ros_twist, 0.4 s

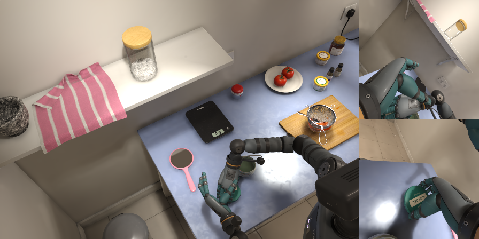R 382 -205 32, 1 1 -100, 7 100 1, 85, tips 16 -1 126, 22 98 126, 4 99 125, -13 94 122, -27 95 107. L 424 -141 254, 3 -100 0, -100 -3 1, 96, tips 15 12 123, 21 -106 124, 4 -106 125, -13 -107 122, -28 -104 102. Camera 336 375 1351, 23 -54 -81, -95 -29 -7

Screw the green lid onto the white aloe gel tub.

right_twist: {linear: {x: -0.034, y: -0.107, z: 0.153}, angular: {x: -0.01, y: -0.01, z: 0.46}}
right_gripper: {position: 0.070}
right_thumb: {thumb_x: 0.000, thumb_y: 0.000, thumb_z: 0.000}
right_index: {index_x: 0.000, index_y: 0.000, index_z: 0.000}
right_middle: {middle_x: 0.000, middle_y: 0.000, middle_z: 0.000}
right_ring: {ring_x: 0.000, ring_y: 0.000, ring_z: 0.000}
right_little: {little_x: 0.000, little_y: 0.000, little_z: 0.000}
left_twist: {linear: {x: 0.000, y: 0.000, z: 0.000}, angular: {x: 0.00, y: 0.00, z: 0.00}}
left_gripper: {position: 0.096}
left_thumb: {thumb_x: 0.000, thumb_y: 0.000, thumb_z: 0.000}
left_index: {index_x: 0.000, index_y: 0.000, index_z: 0.000}
left_middle: {middle_x: 0.000, middle_y: 0.000, middle_z: 0.000}
left_ring: {ring_x: 0.000, ring_y: 0.000, ring_z: 0.000}
left_little: {little_x: 0.000, little_y: 0.000, little_z: 0.000}
